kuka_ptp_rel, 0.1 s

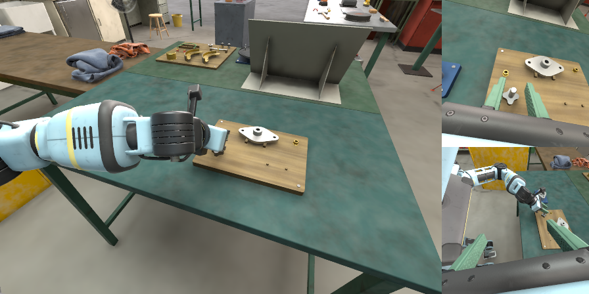R joints 114 48 -21 120 -57 91 -6, 345 -166 397, 14 81 -57, 98 -4 19, 110. L joints 109 40 -84 116 -147 71 72, 609 118 87, 79 -16 -59, -20 -98 0, 36. Torso joints 374. Camera 207 18 422, 72 16 -68, 22 -98 0

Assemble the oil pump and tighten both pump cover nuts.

L: PTP_REL {A1 -1.00, A2 -0.11, A3 -0.29, A4 -0.25, A5 -1.23, A6 -0.42, A7 0.35}
